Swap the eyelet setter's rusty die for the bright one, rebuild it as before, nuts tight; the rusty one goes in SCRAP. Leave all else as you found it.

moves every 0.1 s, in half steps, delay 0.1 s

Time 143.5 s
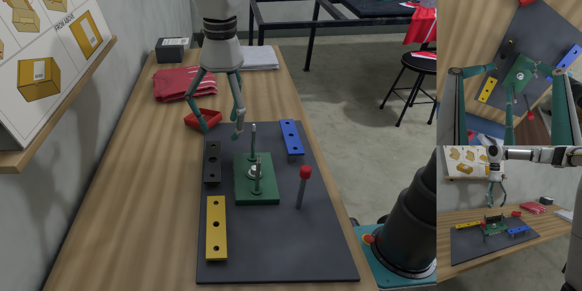C540 R496599385501600499600499499069t500459699i536520699m465520699e538523463

R482612509
R493586503
R500558500
R502530499
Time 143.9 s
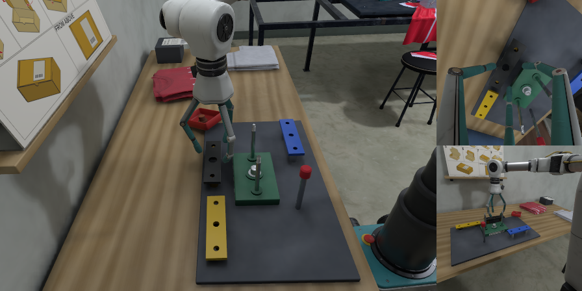C540 R492616386500600500600500499069t500459699i536520699m465521699e538532462

hold
hold
hold
hold
R503510496
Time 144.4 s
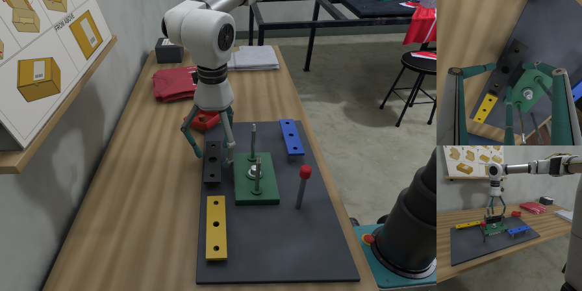C540 R492619386500600500600500499069t500459699i536520699m465521699e538534462

R503522496
R501530497
R501528497
hold
